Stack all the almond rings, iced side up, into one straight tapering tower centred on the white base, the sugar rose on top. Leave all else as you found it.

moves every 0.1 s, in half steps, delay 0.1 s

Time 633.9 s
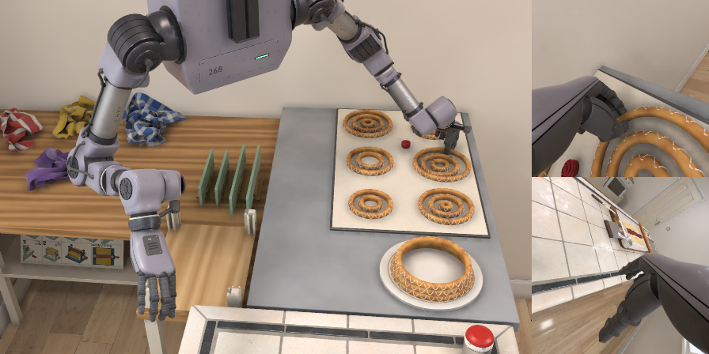C537 R434753491475596485553500415096t515488623i526605624m505606625r484606622l460602603e386734580 L636811702501600501452501412008t515464623i522440625m505440624r488459559l473462554e560711692

hold
L500494500498500502500
L500484500494500502500t501488496i500506498m500508497r500499499l500499498
L502464498490500505500
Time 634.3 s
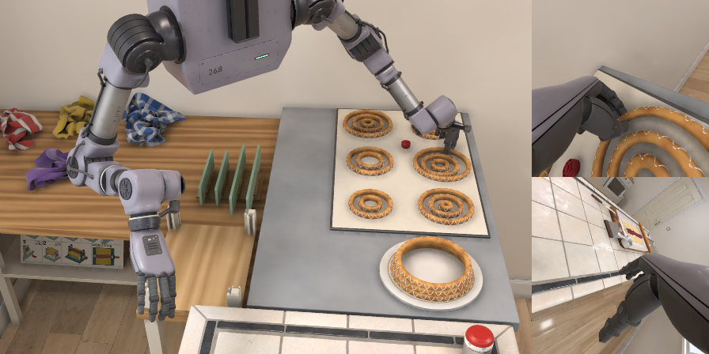C537 R433753491475596485553500415096t515488623i526605624m505606625r484606622l460602603e386734580 L636810702500600500452500413008t515463623i522440625m505440624r488459556l473461553e560710692

L502446494487500507500
L498442478485502509500
L490450455487504509500
L485468431492504507500
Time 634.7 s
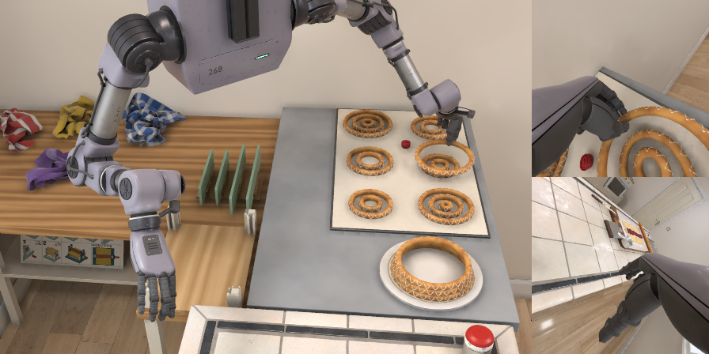C537 R434753491475596485553500415096t515488623i526605624m505606625r484606622l460602603e386734580 L635798697495599490451488414008t515464624i522441624m505442624r488458556l472461551e570689701

L479482409496504502500
L478488397498506502500
L478490393498508502500
L478490393498508500500
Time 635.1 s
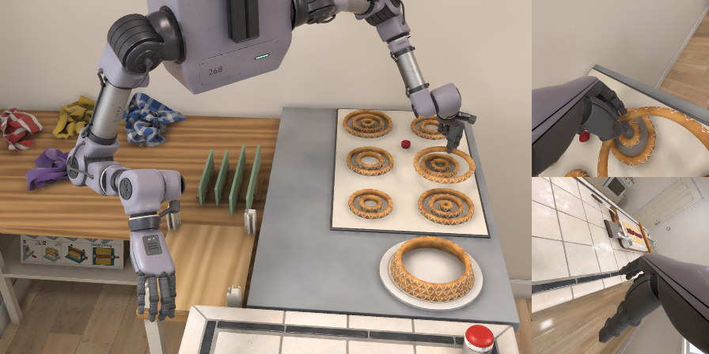C537 R433753491475596485553500415096t515488623i526605624m505606625r484606622l460602603e386734580 L630795678493599489448487416008t515465624i522441624m505442624r488458556l472461551e572687700

L478490397500506500500
L478490393500506500500
L480490393498506500500
L480492395498506502500t501486495i500504499m500506498r500499500l500499500
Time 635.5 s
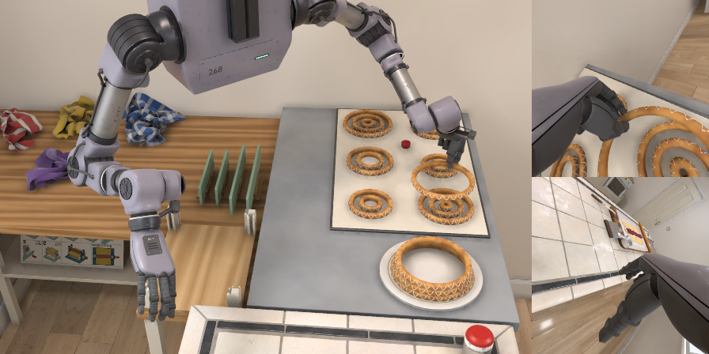C537 R433753491475596485553500415096t515488623i526605624m505606625r484606622l460602603e386734580 L625793655493599489444487418008t515464624i522441624m505442624r488458556l472461551e566701696

L478494393500506502500
L478496393500508500500
L478496395498508500500
L478498397498506500500
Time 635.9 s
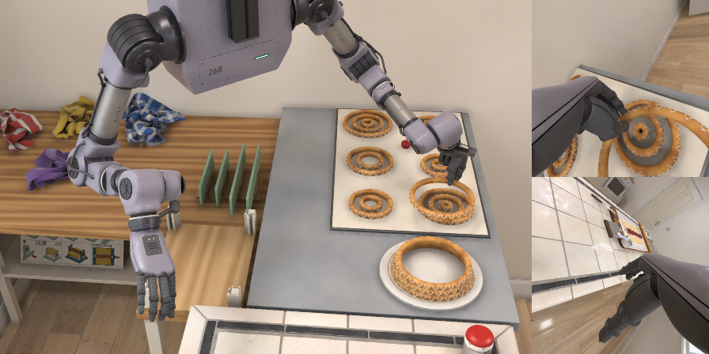C537 R433753491475596485553500415096t515488623i526605624m505606625r484606622l460602603e387734580 L620791630491599489439486422008t515464624i522440624m505442624r488457556l472460551e555726676

L478500395500506500500
L478500395500506500500
L480500395500506500500
L480500395500506500500
